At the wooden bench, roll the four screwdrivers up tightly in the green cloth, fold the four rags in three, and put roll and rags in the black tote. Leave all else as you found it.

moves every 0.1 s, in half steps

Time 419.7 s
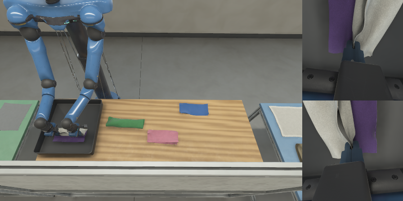C558 R322813366501600505500505400004e311749442 L365813366500600505500495600003e392742437

R500498496 L500498498
R498500492500500500526 L500500494502500500527
R498500488 L500500488
R500502486500500500536 L500500484500500500520
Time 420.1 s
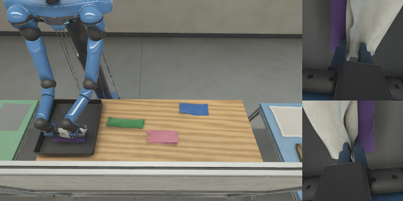C558 R322813365500600505500505400019e311748441 L365813365500600506500494600030e392741436

R500502484 L500502484
R500502484 L500502484
R500502482 L500502482
R500504482 L500502480
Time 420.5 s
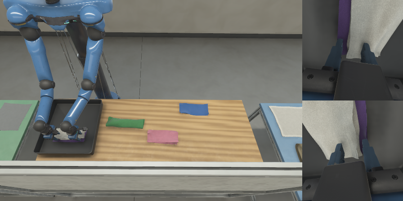C558 R322814361500600505500505400040e311745437 L365814361500600506500494600040e391737431

R500502482 L500502482
R500502486 L500502486
R500500492
L500498498
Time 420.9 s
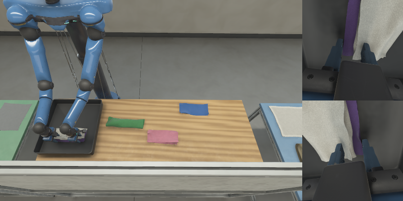C558 R322815358500600505500505400040e312743433 L365814358500600506500494600040e390733427

hold
hold
R500496500 L500496500498500500500
R500492500498500500500 L500492500
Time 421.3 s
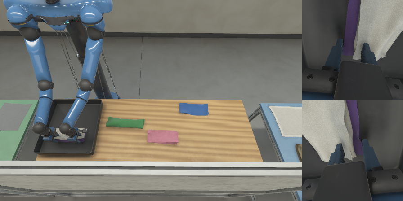C558 R322814358500600505500505400040e312743433 L365814358500600505500495600040e390733427

R500482500496500500500 L500484500494502500500
R502474502494500500500 L500474502492502500500
R502466508488500500500 L500466508488500500500
R504460514484500500504 L504460514484500500503
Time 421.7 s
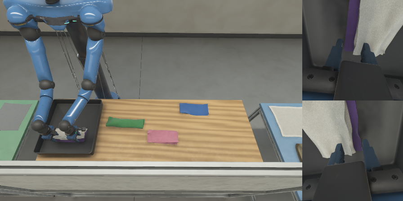C558 R322809358500600499500499400040e311746438 L365809358500600499501501600040e392739434

R510456530482500500500 L510458530482500500500
R514452544480500500505 L514454546480500500505
R513458554480500500500 L515458556480500500500
R515464558484500500500 L517464558482500500500
